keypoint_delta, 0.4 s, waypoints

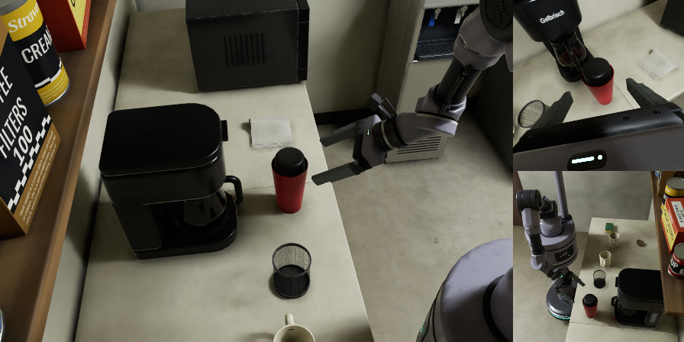R 111 772 737, -77 60 19, 23 0 97, 110. Camera 1854, -4 74 68, 100 5 0

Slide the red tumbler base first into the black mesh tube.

R411569523501500500501500500
